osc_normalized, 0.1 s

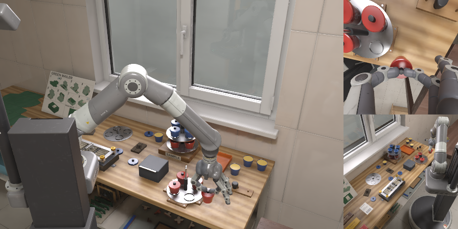R 81 -588 108, 1 -1 -100, -31 -95 1, 7, tips 0 -15 157, 30 96 176, 0 15 159, -30 95 176. Base. Camera -1019 -420 1098, 88 -1 -48, -1 -100 0

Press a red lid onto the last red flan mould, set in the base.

[0.078, 0.099, 0.040, 0.004, 0.010, 0.104, 1.00, 0.000, 0.000, 0.000, 0.000, 0.000, 0.000, 0.000, 0.000, 0.000, 0.000, 0.000, 0.000, 0.000, 0.000, 0.000]
